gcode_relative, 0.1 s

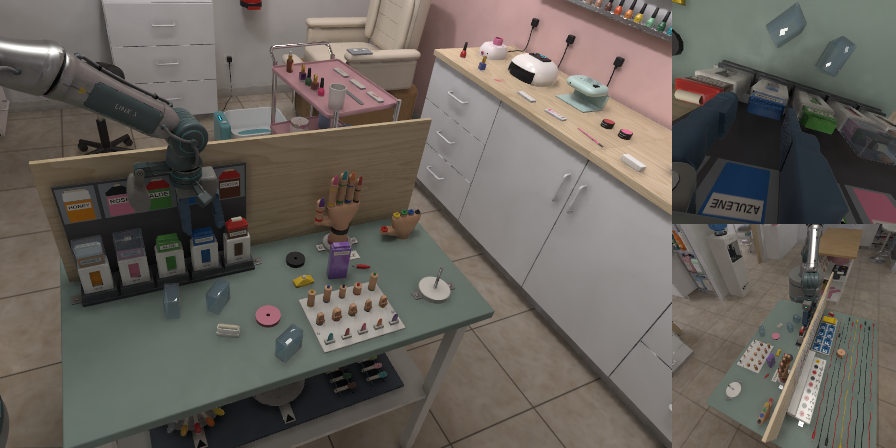R 583 -227 157, 1 4 -100, -78 63 1, 56. Base. Camera -51 -821 878, 73 28 -63, 44 -89 12

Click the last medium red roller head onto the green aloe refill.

G91 G1 X-5.0 Y2.0 Z23.6 A0.0 B-0.1 C-0.5 S56.2
